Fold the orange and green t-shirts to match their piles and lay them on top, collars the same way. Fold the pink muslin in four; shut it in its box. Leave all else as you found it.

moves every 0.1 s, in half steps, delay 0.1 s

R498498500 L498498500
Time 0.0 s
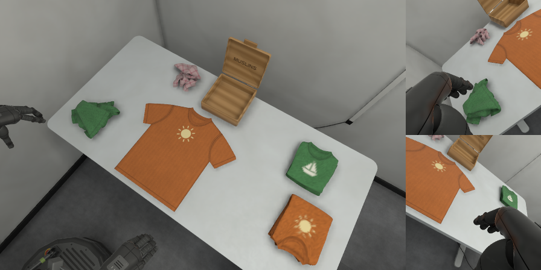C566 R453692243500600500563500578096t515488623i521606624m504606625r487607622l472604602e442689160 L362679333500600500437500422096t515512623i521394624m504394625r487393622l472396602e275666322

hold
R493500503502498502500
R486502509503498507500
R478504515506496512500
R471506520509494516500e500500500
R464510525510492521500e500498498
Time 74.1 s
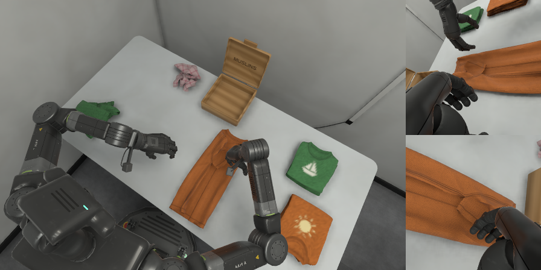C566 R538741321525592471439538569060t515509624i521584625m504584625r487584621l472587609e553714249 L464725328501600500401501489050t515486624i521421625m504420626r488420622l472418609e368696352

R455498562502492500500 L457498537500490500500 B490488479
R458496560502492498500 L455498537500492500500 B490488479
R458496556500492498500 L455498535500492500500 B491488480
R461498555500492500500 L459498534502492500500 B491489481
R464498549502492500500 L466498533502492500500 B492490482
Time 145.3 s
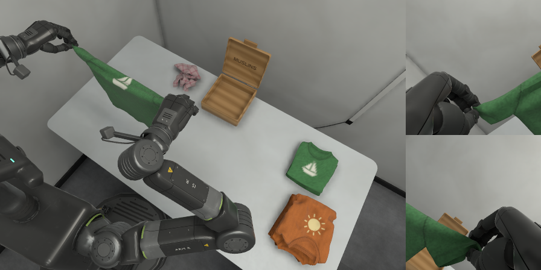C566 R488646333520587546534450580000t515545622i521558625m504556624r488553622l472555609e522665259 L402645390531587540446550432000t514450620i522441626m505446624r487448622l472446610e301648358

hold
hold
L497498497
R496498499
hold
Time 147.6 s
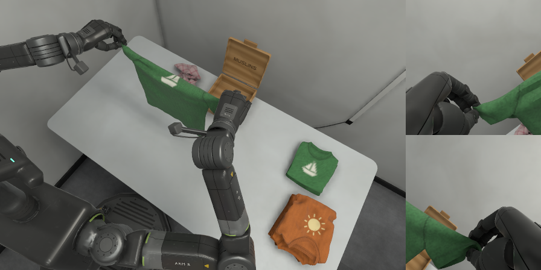C566 R527653340517586547531450581000t515545622i521558625m504556624r488553622l472555609e524677242 L442653397534587536441550437000t514450620i522441626m505446624r487448622l472446610e334644367

R546526541 L546526543e545516510
R528528549 L528530549
R526528549 L526530549
R528530547 L528530547
R532530546 L531530546
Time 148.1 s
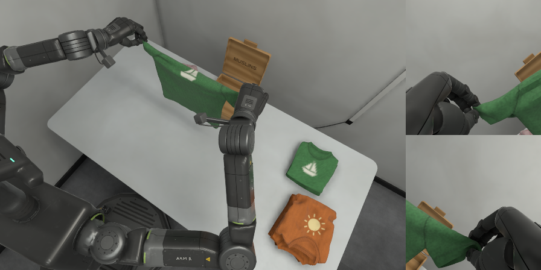C566 R538661352517586547531450581000t515545622i521558625m504556624r488553622l472555609e524679247 L453661410534587536440550437000t514450620i522441626m505446624r487448622l472446610e344650369

R531530546 L531530546
R530530548 L530530550
R528530547 L528532549
R527530545 L527532545
R515534524498500500500 L515536524500500502500e527514500
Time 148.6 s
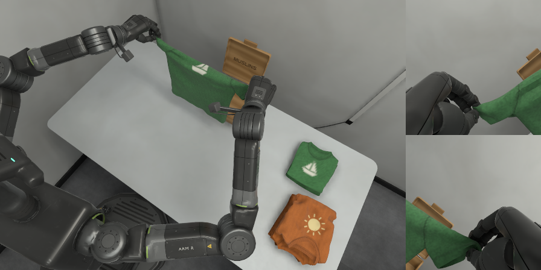C566 R547670365517586547531450581000t515545622i521558625m504556624r488553622l472555609e524682256 L462670423534587536440550437000t514450620i522441626m505446624r487448622l472446610e355657371

R501540504496500501500e501504496 L502540502497500503500
R492542492494500501500 L492540492497500503500
R490542490496500501500 L490542491495500503500
R491544494495500503500 L494546492495500503500
R494544492493500503500 L494546492495500503500
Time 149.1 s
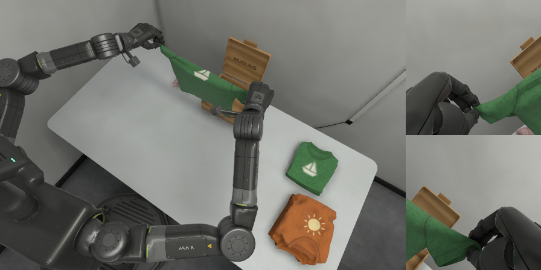C566 R546682365516589544531454583000t515545622i521558625m504556624r488553622l472555609e524684253 L462682422531589533439545435000t514450620i522441626m505446624r487448622l472446610e355660372

R489544485493500503500 L487544485495500505500
R481540475493500503500 L479542475495500505500
R476538470493500503500 L477538468497500503500
R476540470493500503500 L477540468495500503500e483506504
R478542470 L478542470495500505500
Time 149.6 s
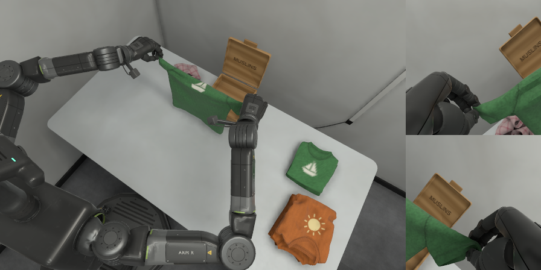C566 R542693359514591538532460586000t515545622i521558625m504556624r488553622l472555609e524686246 L457694416528591529437541434000t514450620i522441626m505446624r487448622l472446610e350664373

R478542468493500503500 L478542470495500505500
R472546461491500504500 L472550461494500507500
R467550456489500504500 L468550454492500506500
R464552451489500504500 L465552449490500508500
R463554448489500504500 L465554449490500508500
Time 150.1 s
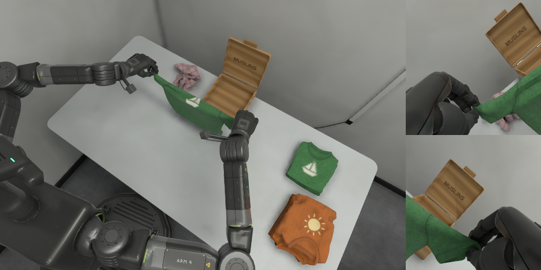C566 R535707349512594531534467588000t515545622i521558625m504556624r488553622l472555609e523685235 L450707406523594524435533431000t514450620i522441626m505446624r487448622l472446610e343668375

R465554449489500504500 L465554449492500508500e477512503
R464556451489498504500 L465556449492502508500e481512502
R462556450488498506500 L465554449492500508500e481514502
R464552451488500506500 L465554449490500508500e481516502
R465554449489500504500 L463556448490500508500
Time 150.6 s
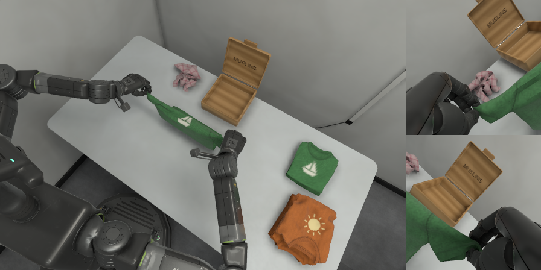C566 R526722335508597522534477591000t515545622i521558625m504556624r488553622l472555609e520681224 L441722392516597517433523429000t514450620i522441626m505446624r487448622l472446610e338672375

R464554451489500504500 L464554451492500508500
R464554451489500504500 L464554451492500508500
R464550451491500504500 L466552451492500508500
R464550451491500504500 L466552451492500506500
R466552451491500504500 L466552451492500506500e492518500
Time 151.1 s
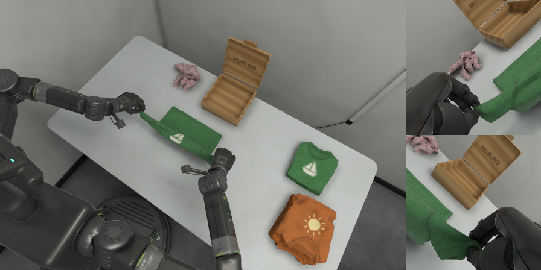C566 R517736322505599513535486593000t515545622i521558625m504556624r488553622l472555609e517677216 L432736379509599510432513428000t514449620i522441626m505446624r487448622l472446610e334679376

R466552453491500504500 L466550451492502506500
R466552451491500504500 L466550451492502508500
R464552451489500504500 L466552449492500508500
R466548453489500502500 L468550452492500506500
R472540461493500503500 L472540461495500505500
